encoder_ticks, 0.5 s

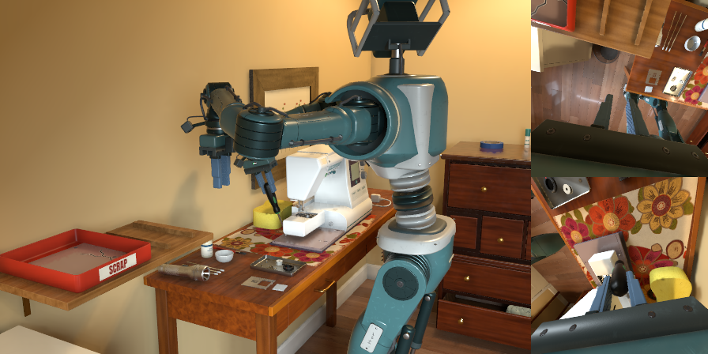R joints 87 23 -105 66 -82 93 135, 512 -189 949, -27 -18 -95, 96 -8 -26, 25. L joints 91 77 -79 122 97 -100 46, 358 328 1095, 1 0 -100, 1 -100 0, 24. Torso joints 468. Base. Camera -365 1397 1382, 48 -85 -21, -87 -49 -2
3042,2311,854,2795,1110,3108,3583,25,3084,2926,1151,3442,3149,914,2575,24,468,0,0,2048

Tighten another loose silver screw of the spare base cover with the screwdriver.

3048,2314,848,2802,1114,3106,3903,0,3084,2926,1151,3442,3149,913,2575,25,468,0,0,2048
